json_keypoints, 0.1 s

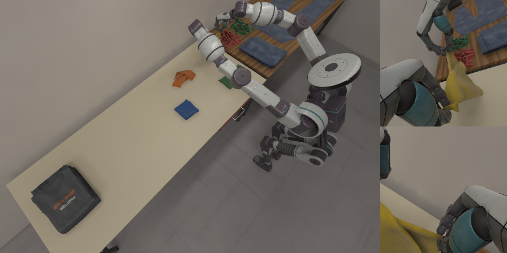R 1011 -93 1096, 4 1 -100, 100 1 4, 1, tips 21 48 151, 30 70 154, 6 69 153. L 1010 112 1093, 1 -4 -100, -34 94 -4, 1, tips 24 -49 152, 29 -72 154, 6 -69 153. Base. Camera 270 1105 2178, 27 -33 -90, -74 -68 2
{"right": {"points": [1007.0, -93.7, 1216.2, 1001.1, -92.6, 1095.9, 1021.8, -92.5, 1096.7], "thumb": [20.8, 48.3, 151.4], "index": [30.1, 69.6, 153.6], "middle": [5.8, 69.2, 153.1]}, "left": {"points": [1009.0, 117.3, 1212.9, 1006.5, 122.1, 1092.6, 1013.6, 102.7, 1093.5], "thumb": [23.6, -49.4, 151.6], "index": [29.2, -71.8, 154.0], "middle": [6.1, -69.2, 153.1]}, "base": [0.0, 0.0, 0.000]}

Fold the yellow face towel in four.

{"right": {"points": [1006.3, -95.3, 1216.8, 1000.7, -94.6, 1096.5, 1020.7, -94.4, 1097.2], "thumb": [22.4, 54.4, 149.5], "index": [29.7, 64.3, 151.7], "middle": [5.9, 67.6, 152.4]}, "left": {"points": [1008.9, 115.1, 1213.9, 1006.9, 121.7, 1093.6, 1013.8, 102.9, 1094.2], "thumb": [22.1, -55.4, 149.5], "index": [29.1, -65.4, 151.9], "middle": [6.2, -69.2, 153.3]}}
